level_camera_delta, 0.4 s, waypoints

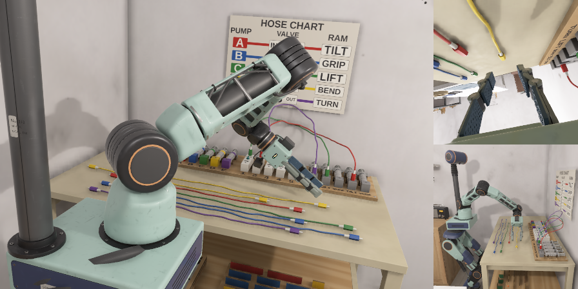R 323 431 999, 77 59 -24, 30 0 95, 50. Camera 1295, 2 31 95, 100 -7 0

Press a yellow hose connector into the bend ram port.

R504510498498498499500
